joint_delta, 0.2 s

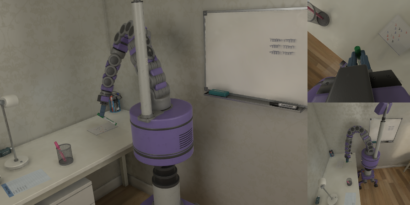R joints -1 10 17 34 -60 4 -6, 435 70 939, 14 29 -95, 74 -67 -10, 16. Torso joints 137. Base. Camera -977 1111 1582, 64 -69 -33, -75 -66 -7

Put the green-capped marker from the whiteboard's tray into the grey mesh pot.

R479512503502474460460494 B500500500
